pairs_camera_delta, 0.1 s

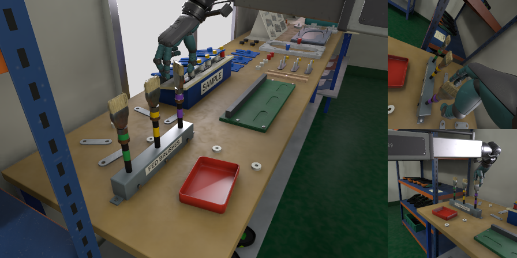R -43 -153 725, 1 85 52, -84 29 -46, 57, tips 15 11 122, 24 84 123, 6 83 123, -9 31 77, -18 32 68. Camera 480, 0 -85 -53

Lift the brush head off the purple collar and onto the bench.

position x=+0 y=+1 z=+0 rotation rx=+0.1 ry=+17.8 rz=+11.1 grip=+1 thumb thumb_x=+0 thumb_y=+0 thumb_z=+0 index index_x=+0 index_y=+0 index_z=+0 middle middle_x=+0 middle_y=+0 middle_z=+0 ring ring_x=+0 ring_y=+0 ring_z=+0 little little_x=+0 little_y=+0 little_z=+2
